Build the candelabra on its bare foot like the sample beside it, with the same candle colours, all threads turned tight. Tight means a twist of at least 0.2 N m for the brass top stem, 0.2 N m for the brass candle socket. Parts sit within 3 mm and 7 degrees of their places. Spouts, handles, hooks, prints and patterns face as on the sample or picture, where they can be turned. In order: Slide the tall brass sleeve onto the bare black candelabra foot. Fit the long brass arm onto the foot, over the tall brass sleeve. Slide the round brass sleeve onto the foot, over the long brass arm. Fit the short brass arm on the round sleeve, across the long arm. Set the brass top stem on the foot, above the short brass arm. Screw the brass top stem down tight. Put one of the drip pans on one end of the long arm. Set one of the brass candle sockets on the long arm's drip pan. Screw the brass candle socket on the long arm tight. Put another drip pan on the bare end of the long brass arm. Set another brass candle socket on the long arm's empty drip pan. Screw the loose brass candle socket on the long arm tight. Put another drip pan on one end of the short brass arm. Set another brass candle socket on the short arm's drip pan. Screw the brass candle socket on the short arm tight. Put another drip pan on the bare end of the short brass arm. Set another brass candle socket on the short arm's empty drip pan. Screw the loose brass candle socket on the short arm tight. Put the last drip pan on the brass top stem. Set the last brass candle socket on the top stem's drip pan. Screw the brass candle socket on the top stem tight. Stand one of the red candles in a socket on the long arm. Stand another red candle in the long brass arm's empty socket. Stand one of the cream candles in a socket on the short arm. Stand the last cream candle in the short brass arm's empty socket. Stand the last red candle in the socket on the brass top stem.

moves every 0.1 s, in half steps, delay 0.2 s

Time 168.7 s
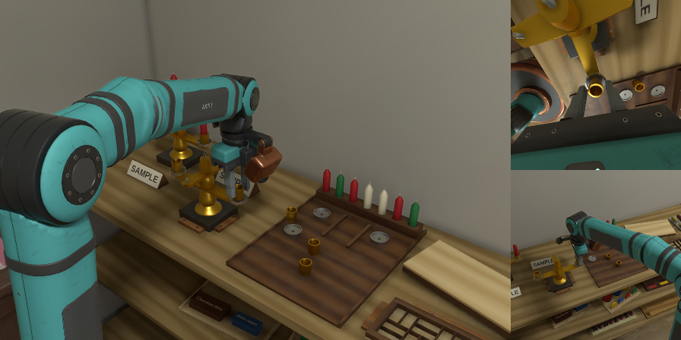C531 R486669508500600500562500578035

R499498498502364499500
R500498498502364500500
R498498498500364500500
R501498498500364500500
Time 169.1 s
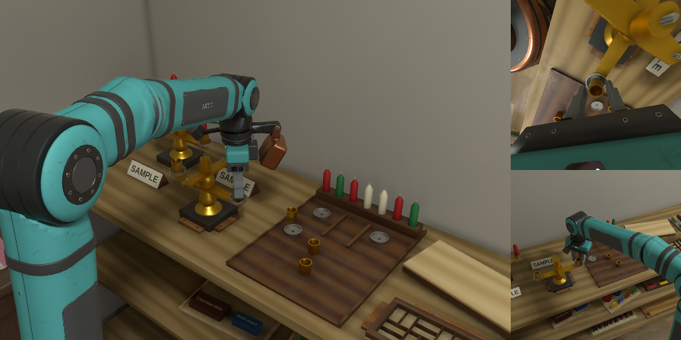C531 R486669508500600500473500596035

R499496497500366500500
R500496497500366500500
R501496497502364499500
R501498497502364499500
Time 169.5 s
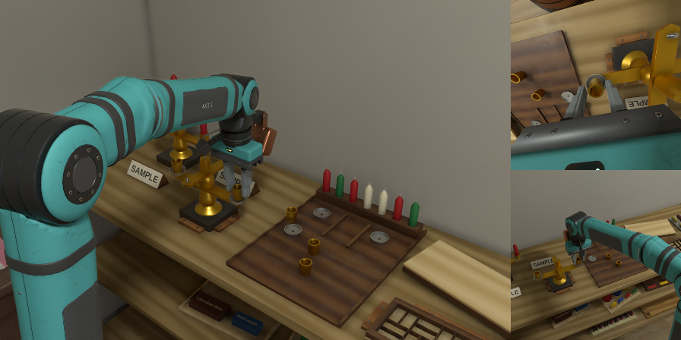C531 R486669508500600499416500554035

R500498498500364502500
R500498498500364502500
R501498498500364500500
R499496497500364500500
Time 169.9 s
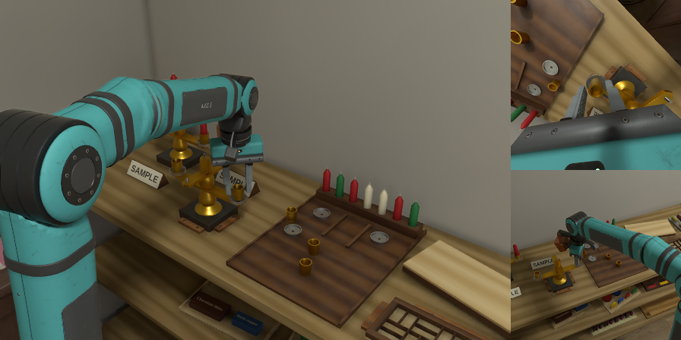C531 R486669508500600500403500474035

R500496497500364500500
R499498498500364500500
R501498497500366500500
R499498498500366500500
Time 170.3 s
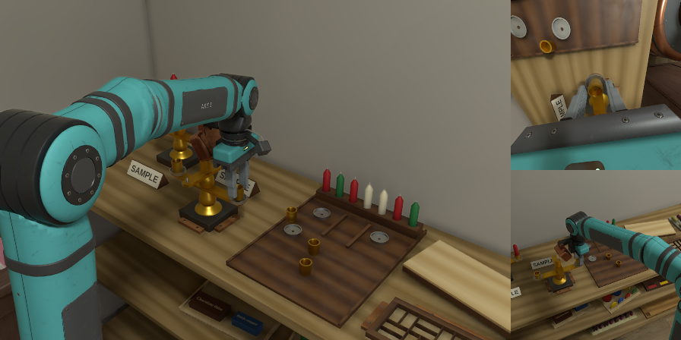C531 R486669508500600500464500407035

R500496498500364500500
R500498498500364500500
R499498497500372500500
R499498497500410500500
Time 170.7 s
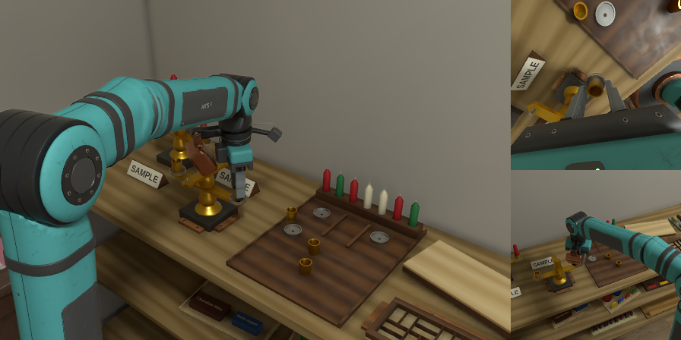C531 R486669508500600500535500406035

hold
hold
hold
hold
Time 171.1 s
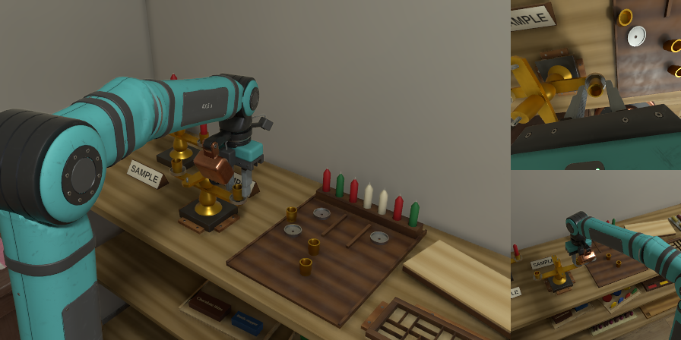C531 R486669508500600500582500443035

R500498497500546500465
R500498497500592500500
R500498497500628500500
R500498497500636500500
